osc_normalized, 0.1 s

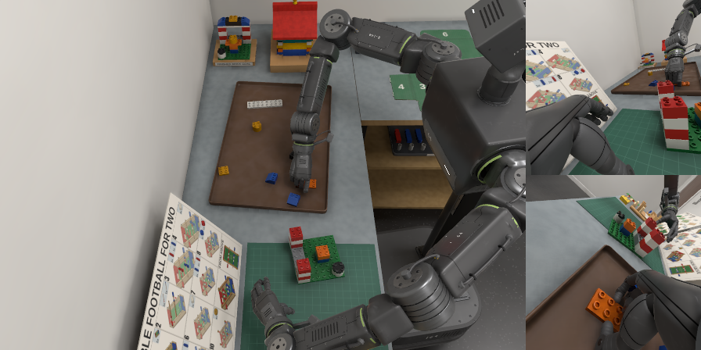R 430 -140 0, 0 0 -100, 28 96 0, 16, tips 14 18 91, 16 58 91, 6 37 58, -8 34 53, -17 33 47. L 577 228 66, -28 -51 -81, -56 78 -30, 81, tips 13 10 103, 18 -89 104, 3 -90 105, -11 -90 102, -24 -88 86. Base. Camera 626 634 1093, -5 -61 -79, -99 14 -5

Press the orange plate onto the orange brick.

[0.000, 0.000, 0.020, 0.000, 0.000, 0.013, 0.97, 0.000, 0.000, 0.000, 0.000, 0.000, 0.000, 0.000, 0.000, -0.011, 0.000, 0.000, 0.000, -0.003, 0.000, -0.010, 0.000, 0.000, 0.000, 0.000, 0.000, 0.000, -1.00, 0.000, 0.000, 0.000, 0.000, 0.000, 0.000, 0.000, 0.000, 0.000, 0.000, 0.000, 0.000, 0.000, 0.000, 0.000, 0.000, 0.000, 0.000]
